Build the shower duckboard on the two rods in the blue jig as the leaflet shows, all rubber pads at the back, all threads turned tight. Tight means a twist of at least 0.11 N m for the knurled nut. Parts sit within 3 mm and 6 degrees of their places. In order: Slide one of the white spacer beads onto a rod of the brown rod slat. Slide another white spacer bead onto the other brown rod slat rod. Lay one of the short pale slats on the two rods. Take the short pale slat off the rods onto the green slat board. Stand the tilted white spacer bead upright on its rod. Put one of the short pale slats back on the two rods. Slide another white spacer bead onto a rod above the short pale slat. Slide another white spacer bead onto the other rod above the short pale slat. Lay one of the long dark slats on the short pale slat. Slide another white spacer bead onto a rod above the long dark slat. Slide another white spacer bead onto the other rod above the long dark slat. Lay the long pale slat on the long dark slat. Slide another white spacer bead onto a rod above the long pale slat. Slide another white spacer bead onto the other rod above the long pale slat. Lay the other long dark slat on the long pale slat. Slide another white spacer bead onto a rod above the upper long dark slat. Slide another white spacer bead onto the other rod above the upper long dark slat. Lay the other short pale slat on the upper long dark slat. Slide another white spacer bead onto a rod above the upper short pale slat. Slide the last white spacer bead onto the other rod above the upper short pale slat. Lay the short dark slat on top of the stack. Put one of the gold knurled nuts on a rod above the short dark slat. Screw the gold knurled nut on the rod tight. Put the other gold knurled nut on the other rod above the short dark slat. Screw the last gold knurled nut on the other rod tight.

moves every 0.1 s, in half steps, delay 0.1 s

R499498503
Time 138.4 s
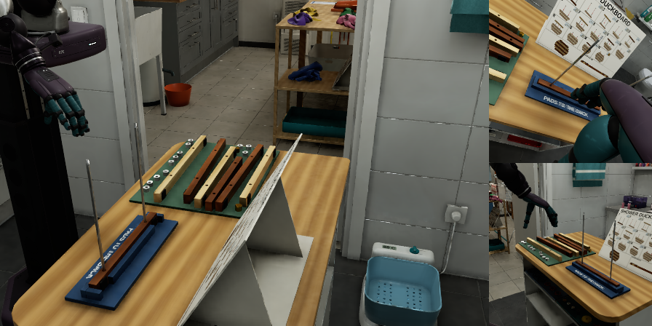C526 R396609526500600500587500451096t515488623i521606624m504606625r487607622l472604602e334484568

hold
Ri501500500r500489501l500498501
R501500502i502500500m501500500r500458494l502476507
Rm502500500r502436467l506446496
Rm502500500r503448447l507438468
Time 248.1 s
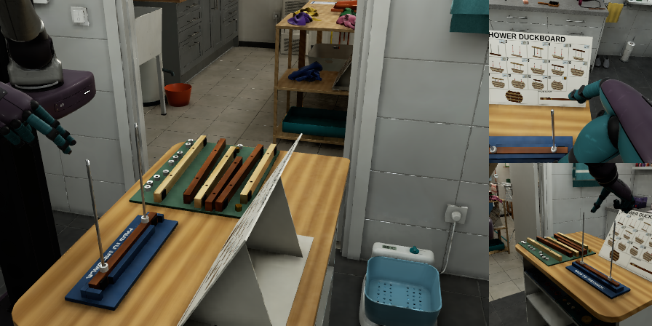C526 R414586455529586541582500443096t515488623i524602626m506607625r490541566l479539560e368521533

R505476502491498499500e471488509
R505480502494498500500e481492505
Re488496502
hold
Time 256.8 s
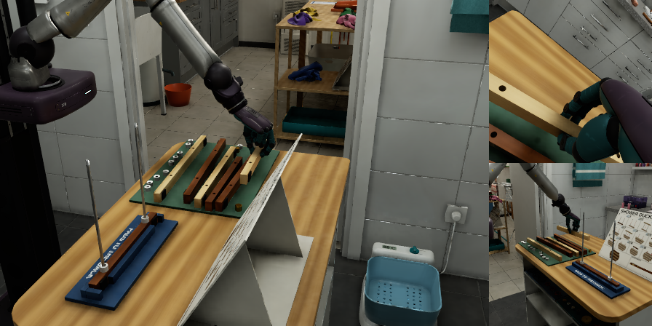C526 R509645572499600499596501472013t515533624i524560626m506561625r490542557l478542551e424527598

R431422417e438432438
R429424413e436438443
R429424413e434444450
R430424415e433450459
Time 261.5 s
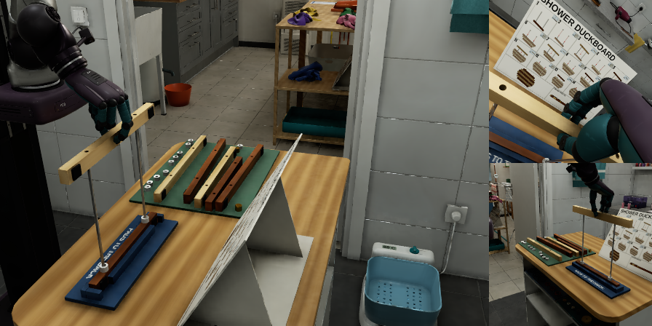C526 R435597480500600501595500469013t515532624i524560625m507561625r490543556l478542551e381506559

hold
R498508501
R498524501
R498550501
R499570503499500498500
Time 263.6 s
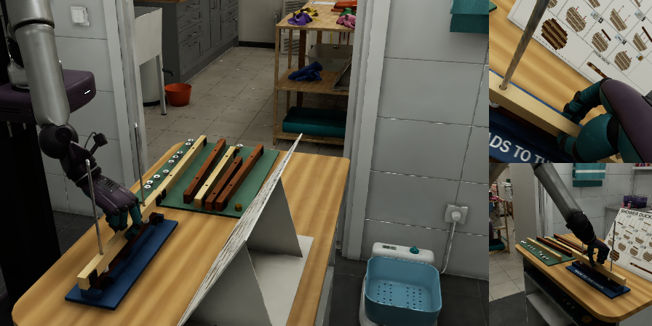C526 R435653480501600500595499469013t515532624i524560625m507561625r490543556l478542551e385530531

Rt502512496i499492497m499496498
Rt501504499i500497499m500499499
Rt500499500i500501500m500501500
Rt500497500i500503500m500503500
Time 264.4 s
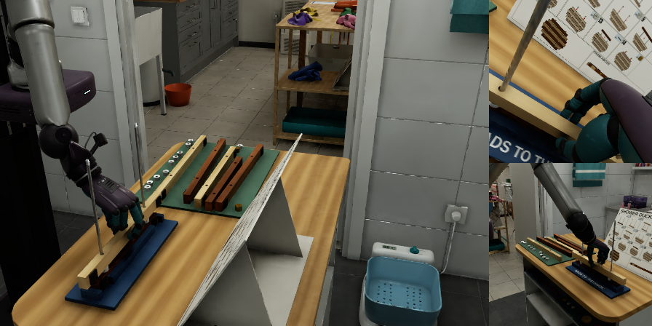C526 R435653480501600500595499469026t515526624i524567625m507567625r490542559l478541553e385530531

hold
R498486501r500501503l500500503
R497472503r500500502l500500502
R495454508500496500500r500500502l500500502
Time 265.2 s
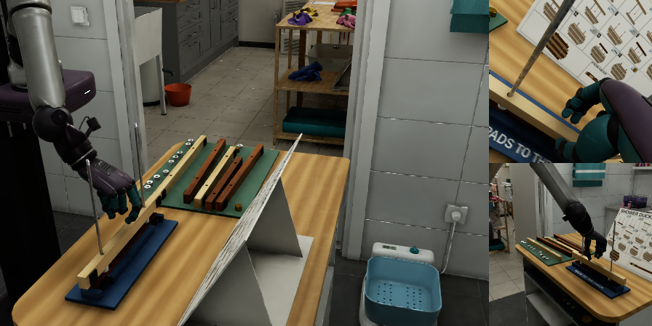C526 R432644485501600500598499479027t515526624i523568625m506568625r490541566l479539560e382523536

R456502576504460500500
R455506581504458500500
R460506583504456500500
R467506583503456501500e495490508
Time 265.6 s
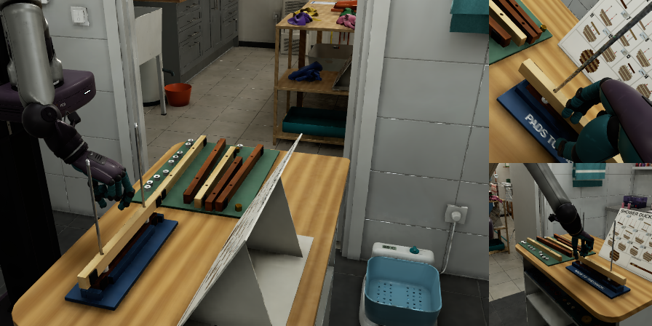C526 R425645499501600502600499505027t515526624i523568625m506568625r490541566l479539560e378520537

R476506584503456501500e503492509
R486508584503456501500
R497508584504456500500
R506508585504456500500
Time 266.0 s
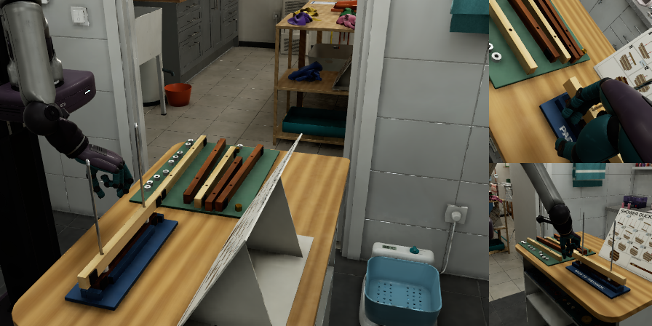C526 R422647515499600504595500532027t515526624i523568625m506568625r490541566l479539560e378519539

R515508586503456501500
R524508587503456501500
R528508588503456501500
R530508587503458503500
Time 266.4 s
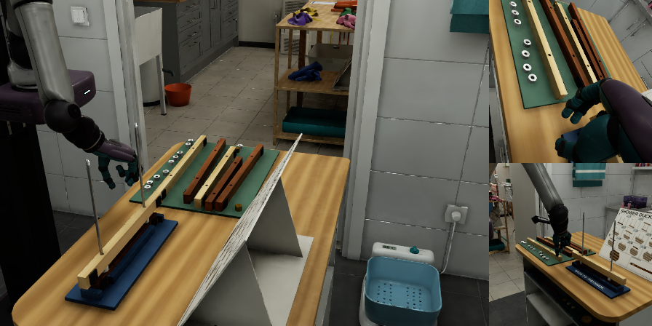C526 R425648530497600505582500557027t515526624i523568625m506568625r490541566l479539560e383519541

R531508589503458503500e546504521
R530508587503456501500e549506522
R530508587503456501500
R530508587501456502500
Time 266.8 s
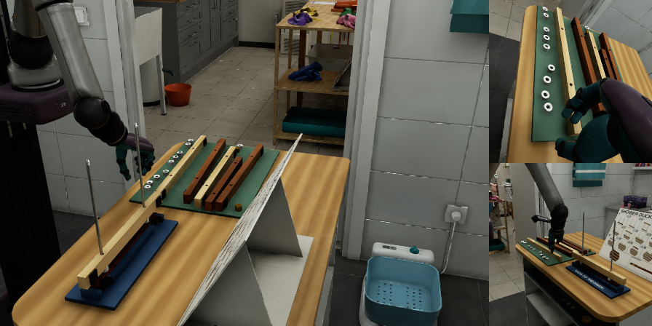C526 R432650548494600505560500580027t515526624i523568625m506568625r490541566l479539560e391520544

R533510588501458502500
R533510588501458502500
R530510587501456504500
R530508587501456504500
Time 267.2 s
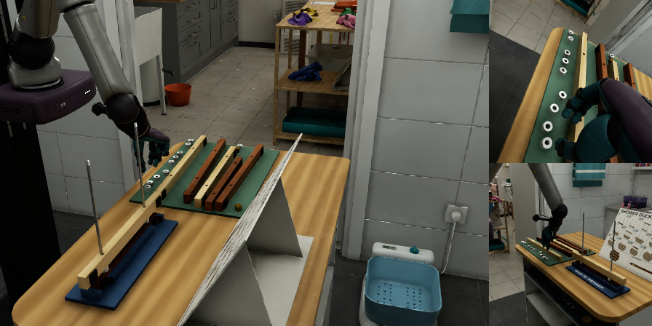C526 R438652564491600503536500593027t515526624i523568625m506568625r490541566l479539560e400522549

R530510585501458502500
R527520578501462502500e556522535
R522528564501468502500
R513534542501478502500
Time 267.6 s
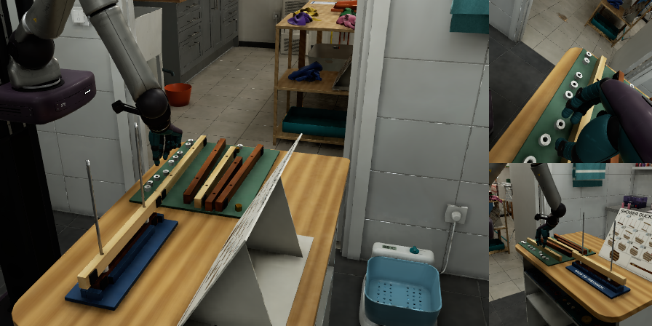C526 R442656576489599501516500599027t515526624i523568625m506568625r490541566l479539560e410525555

R506530521
R500520506
R499510503
hold
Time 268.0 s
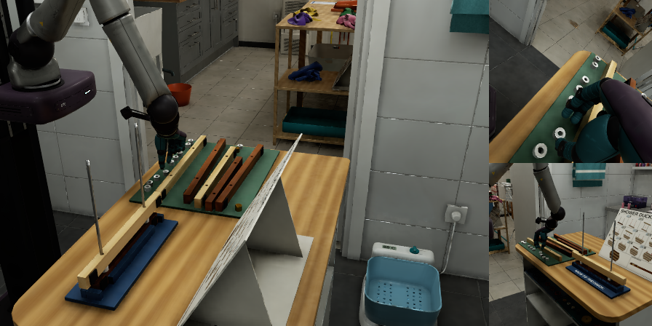C526 R443660579488599501511500599027t515526624i523568625m506568625r490541566l479539560e414529555

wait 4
R499500498
R499500496
hold
hold
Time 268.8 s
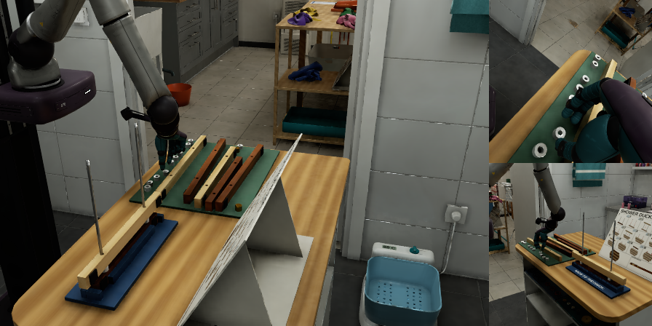C526 R443660579489599501511500599027t515526624i523568625m506568625r490541566l479539560e414529555

hold
R499504503
R501512504502498499500
R501522504
R501528502
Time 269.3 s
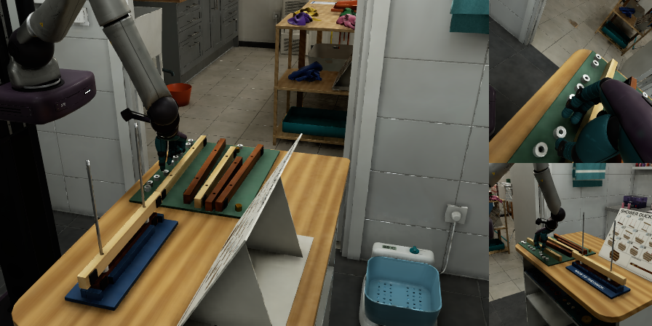C526 R444662579489599502511500599027t515526624i523568625m506568625r490541566l479539560e415531554

R498526501
R498522501
hold
hold
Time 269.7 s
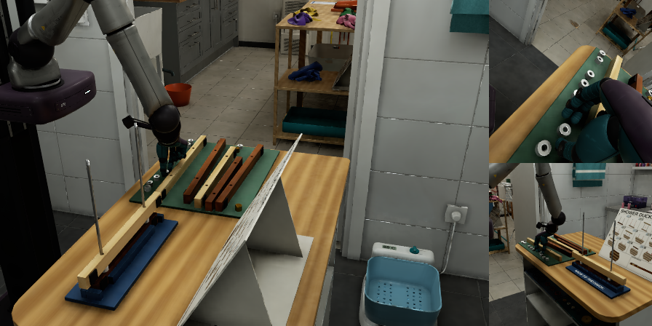C526 R444667579489599502510499599027t515526624i523568625m506568625r490541566l479539560e416535553

hold
Rt500505500i500495500m500495500
R497500499
Ri500495500m500495500
Rt500504500i500495500m500495500
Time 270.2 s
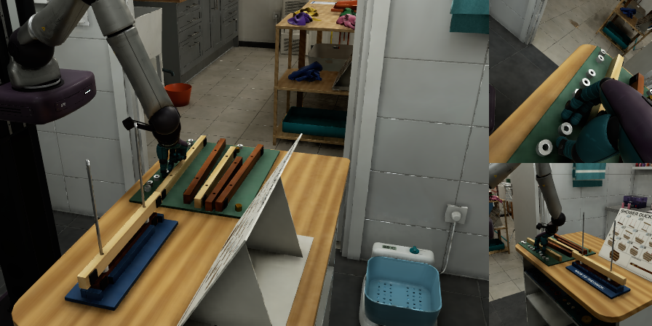C526 R444667579489599502511499599018t515530624i523563625m506563625r490541566l479539560e416535553

Rt500504500i500495500m500495500
Rt500504500i500495500m500495500
Rt499500500i500498500m500498500
Rt500505498i500498499m500498498l500500499
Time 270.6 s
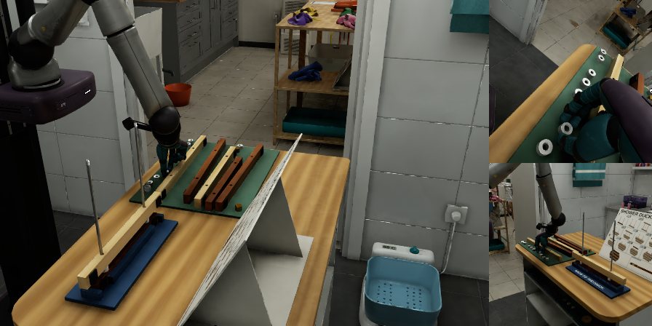C526 R444667579489599502510499599012t515532625i524559626m507560626r490541566l479539560e416535553

Rt501511496i499496498m499495497r500500497l500500498
R498500501t502515495i499495498m499494497l501500497
Rr500500497
Rt501512497i499494498m500493498r500500497l501501497
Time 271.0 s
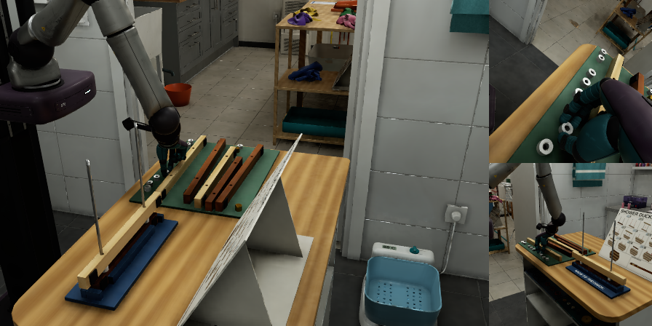C526 R444667579489599502511499599009t515535623i524558625m506560625r490540563l479539557e416535553

hold
Rm500493497r500500497l500500498
Rt501512496r500500497l500500498
hold
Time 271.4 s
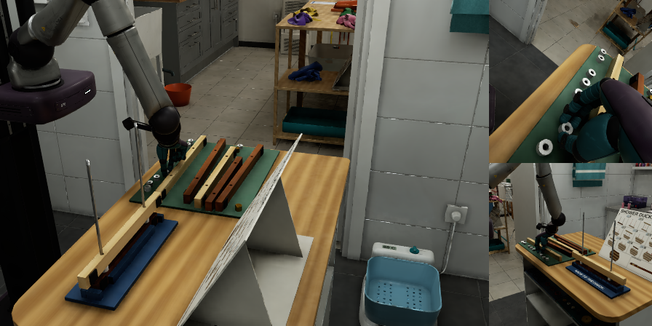C526 R444667579489599502511499599009t515534624i524558625m506559625r490540560l479540554e416535553

R498498501r500501497l500501498
R498486501
R498470501
R497444499r499501499l500501499
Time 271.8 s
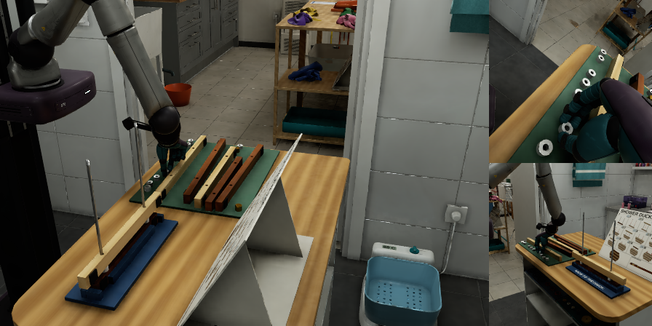C526 R444665579489599502511499599009t515534624i524558625m506559625r490541557l479541552e415533553

R495422493500502500500e466440530
R485412476500510500500
R474414452501522502500r500501499
R459426425501532504500
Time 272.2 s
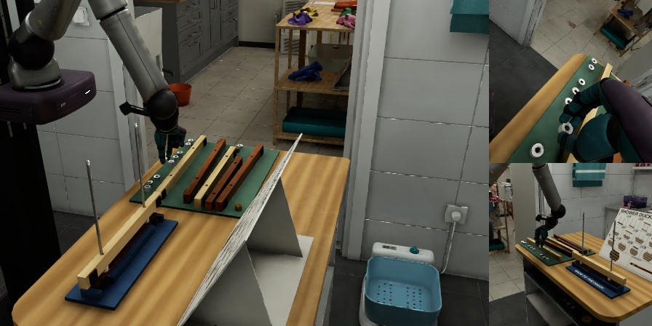C526 R442652577489599502514500599009t515534624i524558625m506559625r490542556l478541551e407522557

R451436407501538504500
R446442401501542504500
R443444399501544504500
R443444399501544504500e442468498
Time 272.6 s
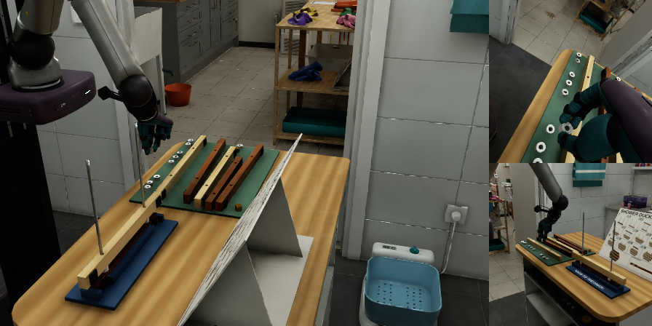C526 R434640560488599506538499593009t515534624i524558625m506559625r490543556l478541551e393514555

R445444399501544504500
R449444397501544504500
R453446396501544504500
R459446396501544504500
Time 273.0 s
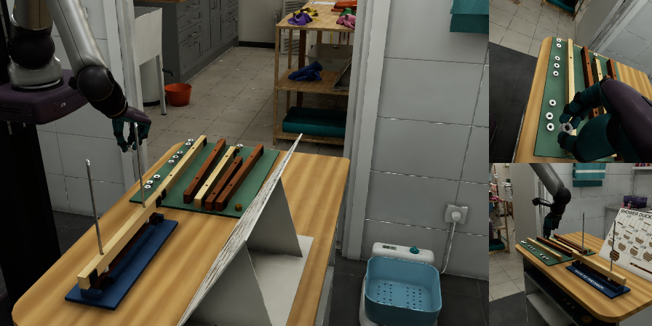C526 R423629539488599511565499576009t515534624i524558625m506559625r490543556l478541551e384509554

R467446395503544503500
R477446391503544503500
R485446390503544503500
R497446388503544503500
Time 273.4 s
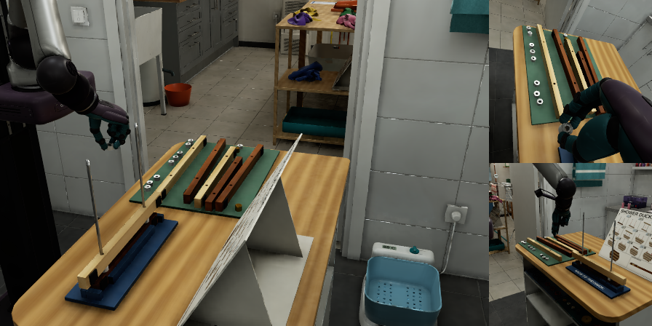C526 R419620522490598515581499558009t515534624i524558625m506559625r490543556l478541551e379509552

R503446388503544503500
R509446386503544501500
R511446385503544501500
R511448387503544501500e508524469
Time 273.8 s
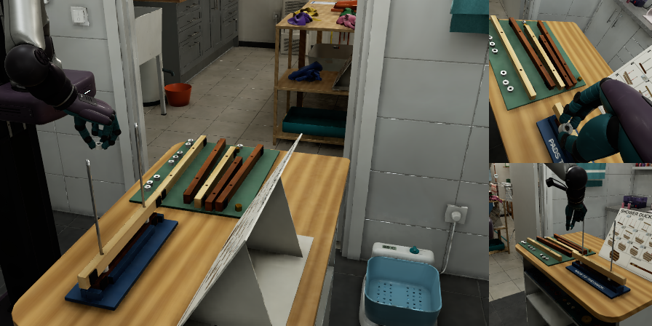C526 R420610501493598520594500533009t515534624i524558625m506559625r490543556l478541551e378512547

R511448387503544501500e510528469
R511448387502544499500
R511446387502544499500
R509446388502544499500
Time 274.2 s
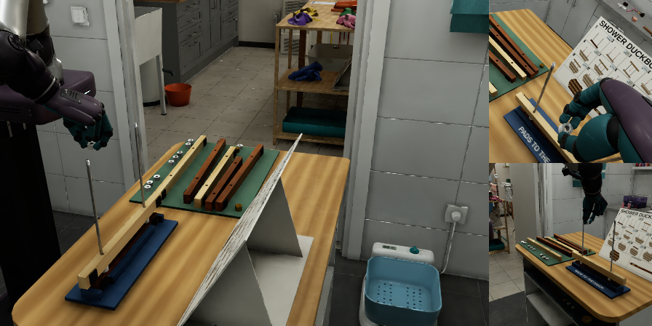C526 R423600477499597524600500502009t515534624i524558625m506559625r490543556l478541551e379517541

R510448390502542499500
R510460400502538499500
R509474416502534499500
R505494445502524499500
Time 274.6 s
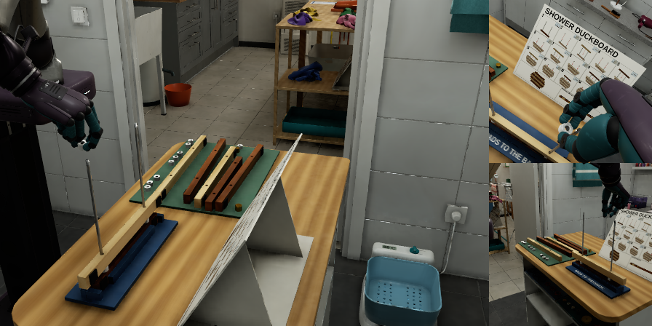C526 R426592458505597525598500478009t515534624i524558625m506559625r490543556l478541551e379525533

R501510470
R500512489499506498500
R499508498
hold
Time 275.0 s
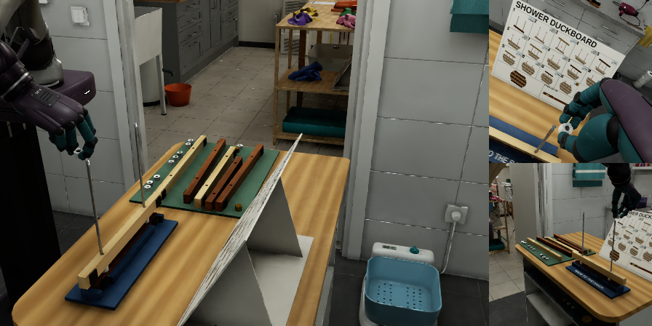C526 R426594454508596525596500472009t515534624i524558625m506559625r490543556l478541551e380528531

R499500503498500501500
hold
hold
hold
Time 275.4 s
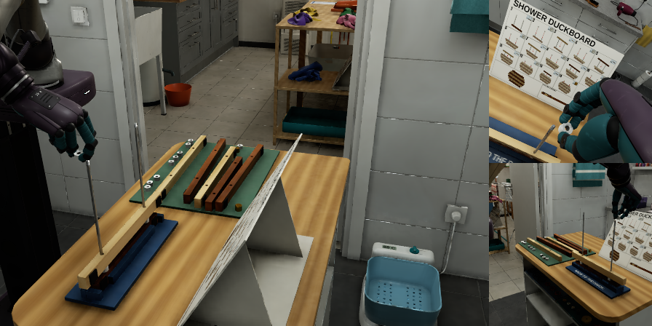C526 R426594454507597525596500472009t515534624i524558625m506559625r490543556l478541551e380528531

hold
hold
R498496505
R498496507
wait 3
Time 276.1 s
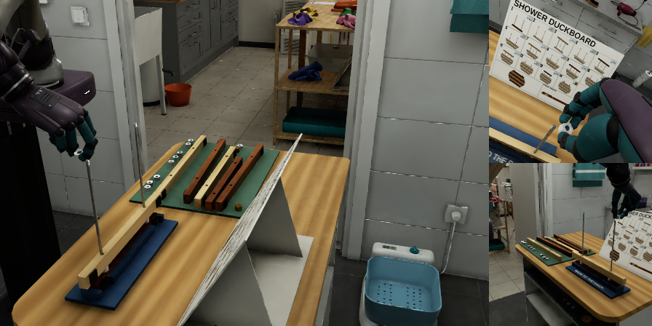C526 R426594455507597525596500472009t515534624i524558625m506559625r490543556l478541551e380527531

R505500513
R510502522502500499500
R511504524
R506506515
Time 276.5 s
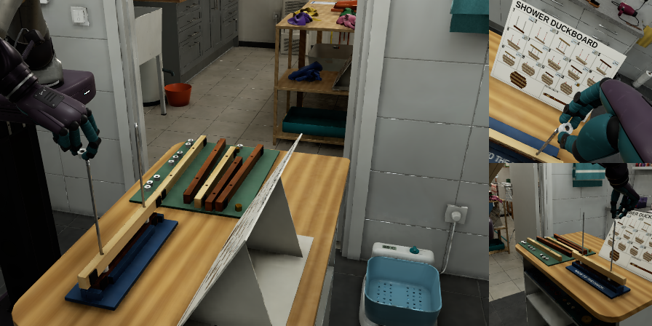C526 R428594457508596525596500472009t515534624i524558625m506559625r490543556l478541551e380526533

R501508508
R500512504
R499520503
R499530503
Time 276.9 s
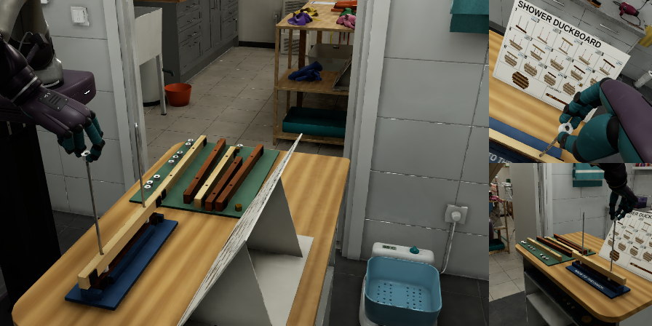C526 R428598458508596525596500472009t515534624i524558625m506559625r490543556l478541551e381526533

R497550503
R497570503e512522485
R499590503
R499600503
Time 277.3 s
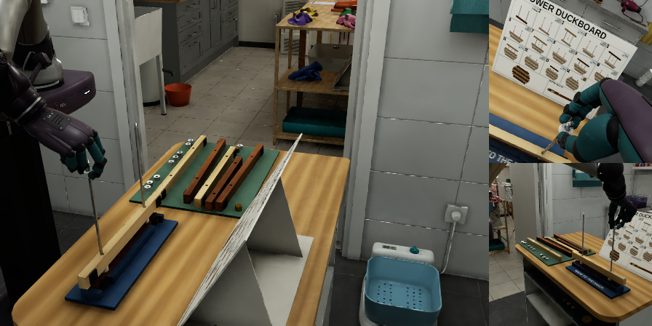C526 R428611458507596526596500472009t515534624i524558625m506559625r490543556l478541551e382529530

R499606503
R497606503
R499606503
R499604503
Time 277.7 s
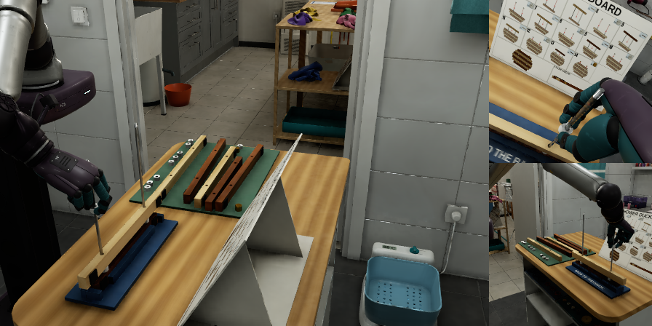C526 R428629458507596526596500472009t515534624i524558625m506559625r490543556l478541551e383537525

R499600503
R499590503
R499568503
R497546503e507530489
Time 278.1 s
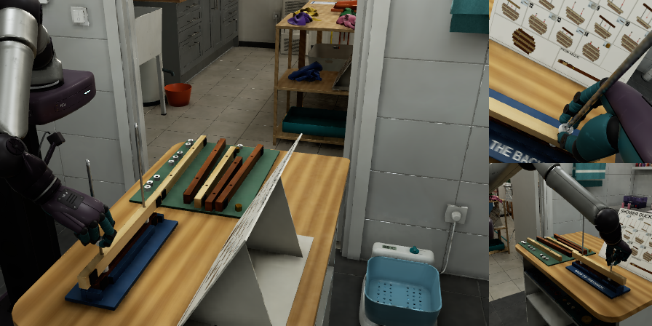C526 R428646458507596526596500472009t515534624i524558625m506559625r490543556l478541551e383547520

R499522503
hold
hold
hold
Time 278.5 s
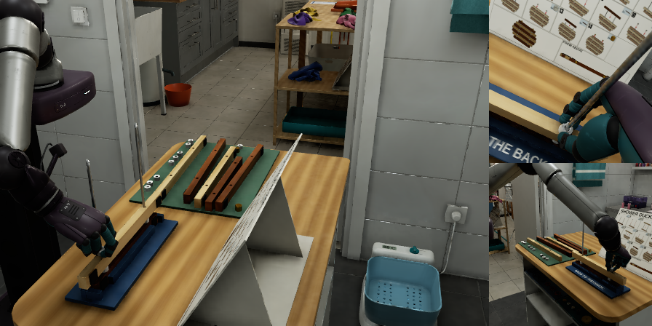C526 R428648458508596525596500472009t515534624i524558625m506559625r490543556l478541551e384549520

Rt500506498i499497499m500497499
Rt499500500i500499500m500499500
Rt500498500i500502500m500502500
Rt500496500i500505500m500505500
Rt500494500i500509500m500508500r500499502l500499502
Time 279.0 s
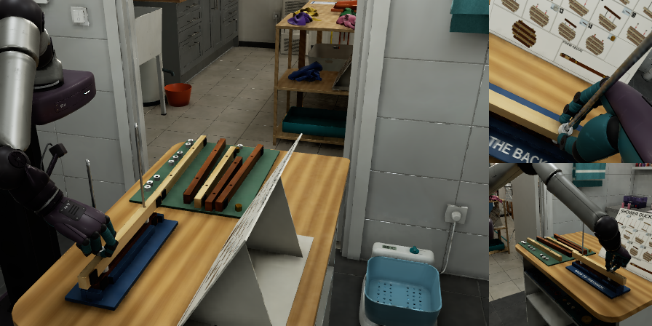C526 R428649458508596525596500472012t515532624i524559625m506560624r490543556l478541551e384549520

Rt500494500m500508501r500497503l500499504
Rt500496500m500504500r500498506l500499503
Rm500501500r500499504l501499505
R497494497r500500503l501499504
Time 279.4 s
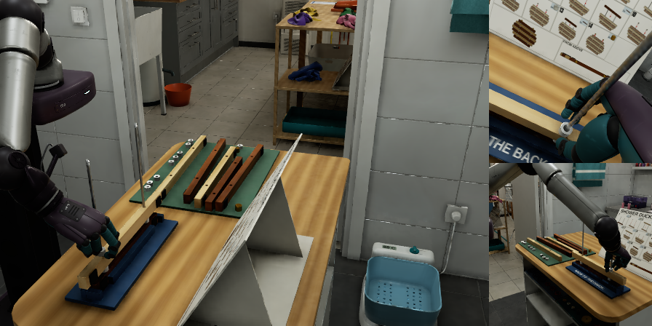C526 R428649458508596525596500472026t515526624i524567625m506568625r490540560l478540555e384549520

R493486488r500500502l501499504
R485478478500498500500r500500502l500500502
R472468470500496500500r500500502
R451468484498492501500r500500502l500500501
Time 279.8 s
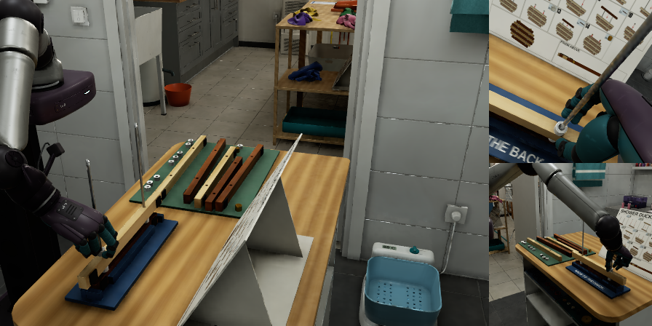C526 R426645454507596526596500473027t515526624i524567625m506567625r490540564l478539559e382550519

R430478511498486501500r500500502
R414488543496480501500
R408496568496474500500
R413502588496470500500
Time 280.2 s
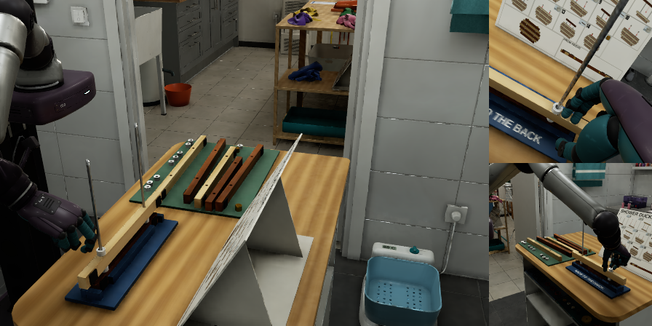C526 R414643457504597524598500482027t515526624i524567625m506567625r490540566l478539560e376543520

R430506605496468500500e482444526
R457506619496468501500
R487508626496468501500
R514510629498468501500
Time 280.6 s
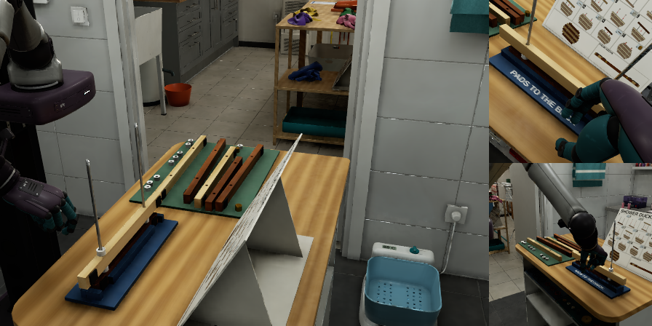C526 R402644479499598521600500503027t515526624i524567625m506567625r490540566l478539560e373532525

R532512627498470501500
R542510625497472499500
R548510623496472500500
R550510622496472500500e530470536
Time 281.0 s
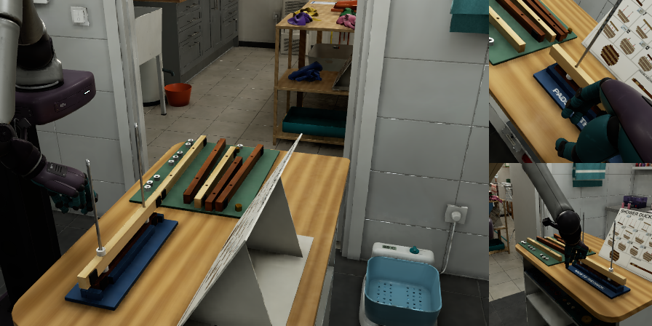C526 R408646498496598519598500519027t515526624i524567625m506567625r490540566l478539560e376525532

R550510622496472500500e532474535
R550510622497474499500e530478534
R548510623497474499500e527480533
R548510623497474499500e528484530
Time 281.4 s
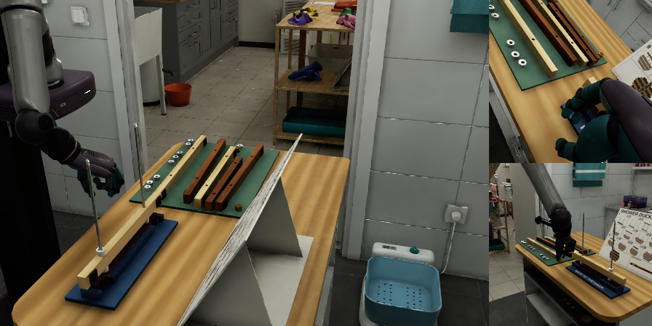C526 R417649520494599516593500536027t515526624i524567625m506567625r490540566l478539560e382521538

R547510621497474497500e529488527
R547512621497474497500
R547512621497474497500
R547510621497474497500
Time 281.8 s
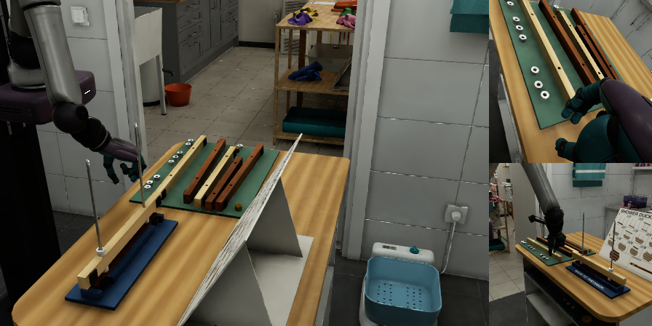C526 R427651545492599512585500553027t515526624i524567625m506567625r490540566l478539560e387519543

R547510621497474497500
R544516614497474497500
R538526601497478499500
R528534575499484498500e542530497
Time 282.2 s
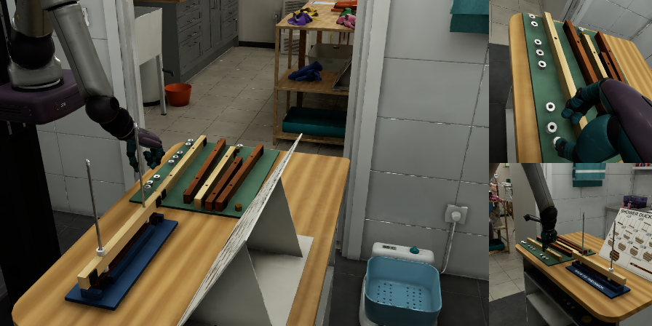C526 R435654563492599509576501565027t515526624i524567625m506567625r490540566l478539560e394520546

R515534546
R507526519499496498500
R502514506
hold
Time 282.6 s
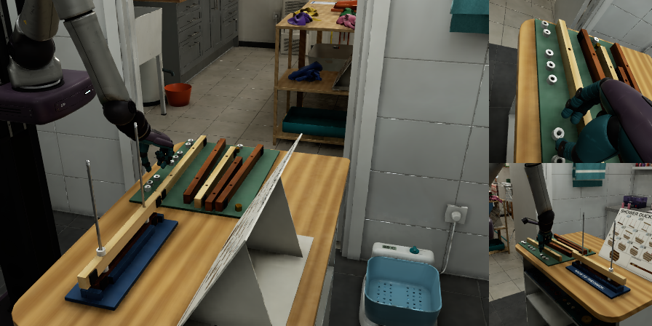C526 R438660571492599508573501569027t515526624i524567625m506567625r490540566l478539560e399525544

R498502501
hold
hold
hold
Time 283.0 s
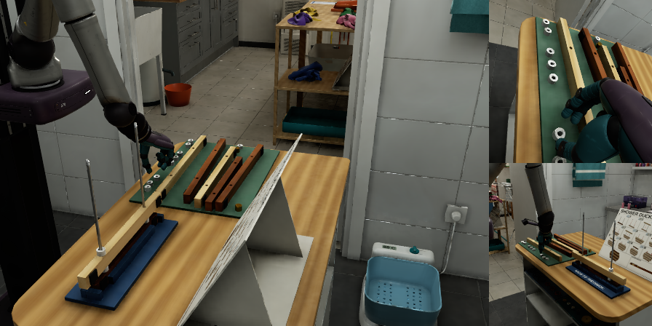C526 R438660572492599508573500569027t515526624i524567625m506567625r490540566l478539560e399525544

hold
hold
R499498498
hold
R499500498
R497500499
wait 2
